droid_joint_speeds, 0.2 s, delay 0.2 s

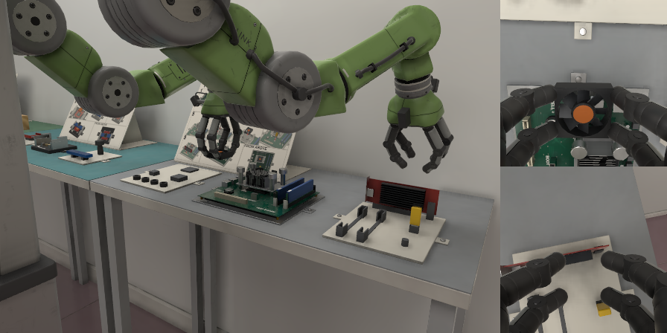R joints 18 -13 56 69 150 106 -131, 569 -337 1020, 42 -7 -90, -17 -99 0, 30, tips 18 -23 147, 18 23 147, -18 23 147, -18 -23 147. L joints -9 5 32 77 117 151 -54, 515 132 983, 0 1 -100, 100 1 0, 43, tips 19 29 146, 18 -30 146, -18 -30 146, -18 30 146. Torso joints 840. Base. Camera -232 -488 1192, 79 56 -25, 58 -82 1

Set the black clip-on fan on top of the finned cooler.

[0.00, 0.00, 0.00, 0.00, 0.00, 0.00, 0.00, 0.76, 0.000, 0.000, 0.000, 0.000, 0.000, 0.000, 0.000, 0.000, 0.000, 0.000, 0.000, 0.000, -0.38, 0.47, -0.34, -0.26, 0.22, -0.27, 0.58, 0.78, 0.000, 0.000, 0.000, 0.000, 0.000, 0.000, 0.000, 0.000, 0.000, 0.000, 0.000, 0.000, 0.000, 0.000, 0.000, 0.00]
